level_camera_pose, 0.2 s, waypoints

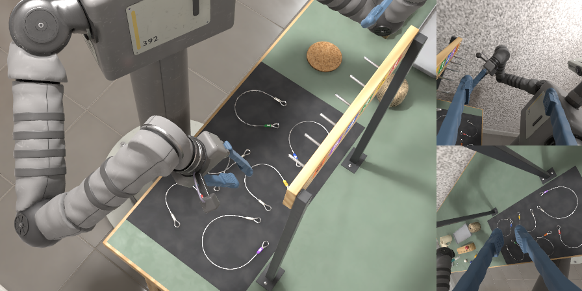R 62 1114 459, 55 82 15, -69 55 -46, 21. L 244 862 709, -80 7 -60, -58 -37 73, 124. Camera 1470, 2 91 42, 100 -2 0
R516779365555582515431555454021 L561716427420507440442463573124

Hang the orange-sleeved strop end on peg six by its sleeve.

R518809378531595509405532493014
